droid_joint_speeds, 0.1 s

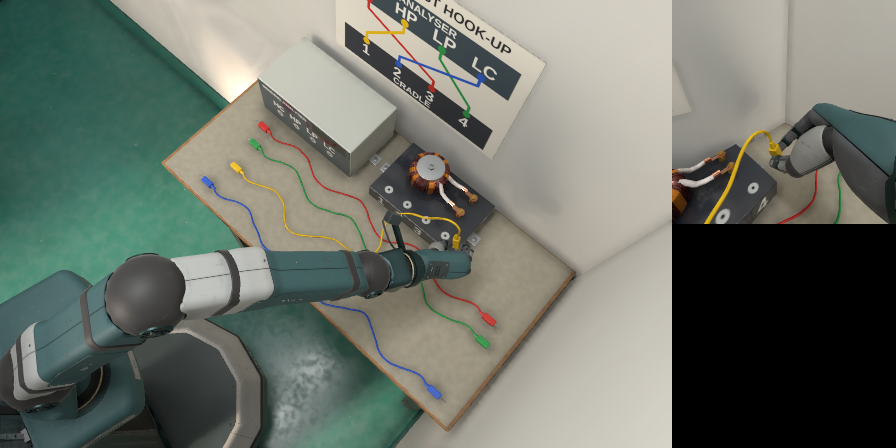R joints 16 42 90 -12 50, 778 -174 121, 60 30 -74, 57 -81 14, 2, tips 14 34 124, 16 58 125, 6 44 65. Torso joints 555. Camera 427 -319 1087, 18 30 -94, 84 -54 -2

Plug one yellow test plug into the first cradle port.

[-0.10, 0.05, 0.00, -0.07, 0.60, 1.00, 0.000, 0.000, 0.000, 0.000, 0.000, 0.000, 0.000, 0.000, 0.000, 0.000]
